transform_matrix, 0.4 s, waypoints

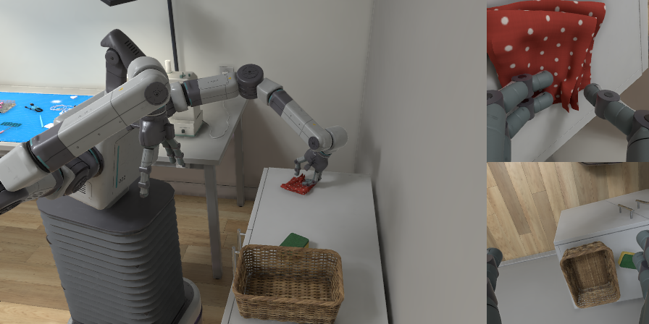R 434 -291 388, 0 0 -100, 0 100 0, 126, tips 0 -75 146, 12 74 147, -12 74 147. L 616 356 27, -48 16 -87, -82 27 50, 29, tips 0 24 145, 12 -22 147, -12 -22 146. Camera 947 -1030 926, -33 80 -51, 93 37 -3
right matrix: -1.000 0.000 -0.002 0.434 0.000 1.000 0.000 -0.291 0.002 0.000 -1.000 0.388; gripper: 0.126; thumb: 0.000 -0.075 0.146; index: 0.012 0.074 0.147; middle: -0.012 0.074 0.147
left matrix: -0.315 -0.822 -0.475 0.616 -0.949 0.273 0.156 0.356 0.001 0.500 -0.866 0.027; gripper: 0.029; thumb: 0.000 0.024 0.145; index: 0.012 -0.022 0.147; middle: -0.012 -0.022 0.146

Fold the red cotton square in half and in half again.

right matrix: -1.000 0.000 -0.001 0.434 0.000 1.000 0.000 -0.291 0.001 0.000 -1.000 0.387
left matrix: -0.316 -0.832 -0.457 0.612 -0.949 0.275 0.155 0.359 -0.004 0.483 -0.876 0.030; gripper: 0.030; thumb: 0.000 0.024 0.146; index: 0.012 -0.023 0.146; middle: -0.012 -0.024 0.147
